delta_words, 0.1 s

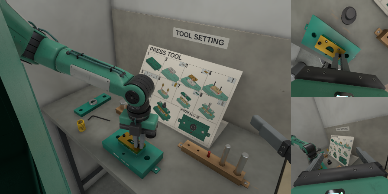R 268 239 274, -20 7 98, 98 5 19, 110. L -21 481 430, -1 100 -2, 96 1 -28, 8. Base. Camera 555, 0 56 83, 100 0 0

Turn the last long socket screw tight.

R right 0 L right 1 away 1 cw 28 tipright 1 close 8 B500500500
